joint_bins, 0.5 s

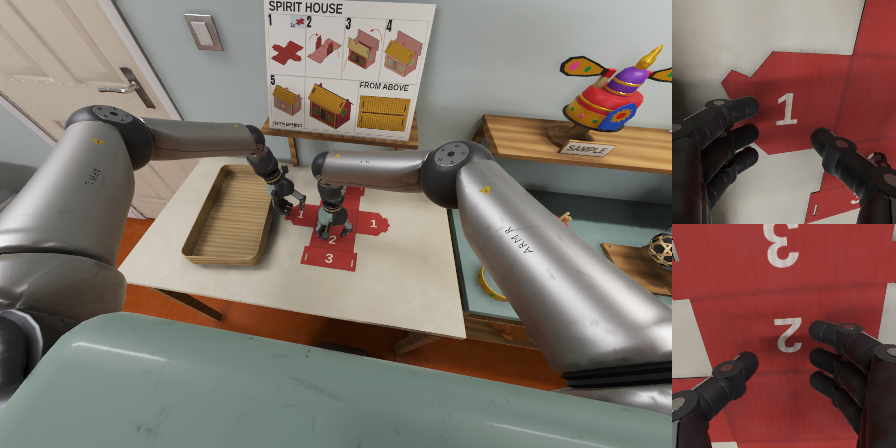R joints 87 -14 -122 57 -63 13 75, 545 89 36, 0 -2 -100, 0 100 -2, 39, tips 0 -29 145, 23 28 146, 0 28 146, -23 28 146. L joints 91 34 -126 68 -45 27 -138, 626 253 46, 0 -31 -95, 1 -95 31, 40, tips 0 30 145, 23 -28 147, 0 -28 147, -23 -28 147. Torso joints 707. Base. Camera 127 14 702, 56 9 -82, 16 -99 0

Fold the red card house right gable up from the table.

121 130 125 127 132 124 125 80 128 128 128 128 128 128 128 128 128 128 128 128 128 128 128 128 128 128 128 81 128 128 128 128 128 128 128 128 128 128 128 128 128 128 128 128
